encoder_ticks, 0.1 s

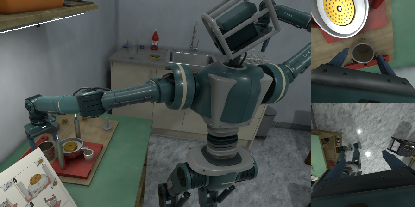R joints 7 134 28 108 -36 101 -147, 292 -297 1291, 0 0 -100, 0 -100 0, 110. L joints 96 106 -116 61 -82 71 -7, 165 752 886, 0 0 -100, -64 77 0, 85. Torso joints 426. Base. Camera -639 503 1533, 84 -26 -49, -25 -97 8
2126,3574,2362,3281,1638,3200,375,110,3138,3259,732,2746,1119,2861,1974,85,426,0,0,2048

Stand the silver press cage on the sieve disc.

2126,3573,2362,3281,1638,3200,375,110,3141,3243,677,2730,1154,2819,1963,85,426,0,0,2048
